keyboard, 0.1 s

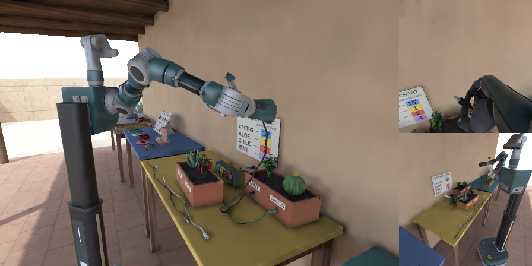R 230 123 786, 23 55 80, 96 -26 -9, 1, tips 18 34 106, 19 57 107, 7 45 63, -10 43 56, -22 41 51. Base. Camera 626, 0 23 97, 100 1 0

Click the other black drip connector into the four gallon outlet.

> d1 f1 s5 x1
